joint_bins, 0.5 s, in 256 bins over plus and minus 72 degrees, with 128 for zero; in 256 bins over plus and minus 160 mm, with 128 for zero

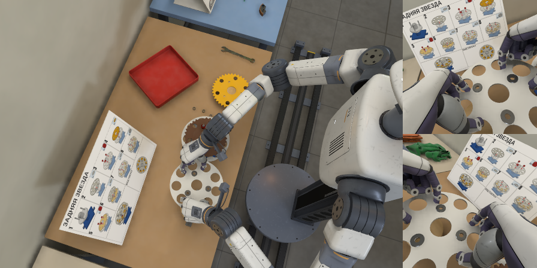R joints 47 8 -65 87 37 -60 44, 519 152 144, -17 30 -94, 87 50 0, 34, tips 15 13 125, 15 79 125, 6 45 63, -10 43 56, -22 42 51. L joints 2 53 -18 121 35 -59 55, 481 259 144, 5 -33 -94, -99 -16 0, 33, tips 15 -14 125, 15 -78 125, 6 -45 63, -10 -42 56, -22 -42 50. Torso joints 822. Base. Camera 446 436 1321, 7 -34 -94, -95 -30 4

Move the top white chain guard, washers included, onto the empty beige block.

129 113 111 100 123 150 136 48 128 128 128 128 128 128 128 128 128 128 128 128 128 128 128 114 131 130 108 134 156 114 47 128 128 128 128 128 128 128 128 128 128 128 128 128 128 128 129 128 128 128
